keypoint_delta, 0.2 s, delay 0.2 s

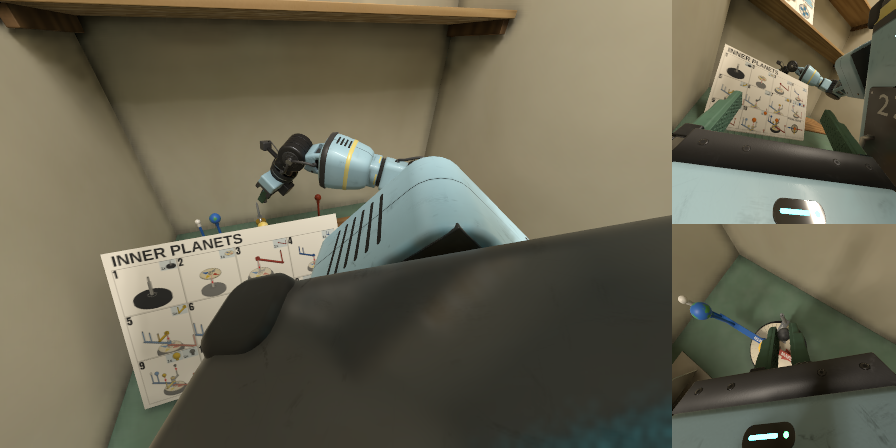R -215 369 637, -57 76 30, 45 -2 89, 15. L -184 372 -52, 2 -29 96, 98 -18 -7, 110. Base. Head -80 37. Camera 553, 0 60 80, 100 0 0

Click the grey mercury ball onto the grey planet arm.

R489502506507500514493501486 L500500500 B500500500
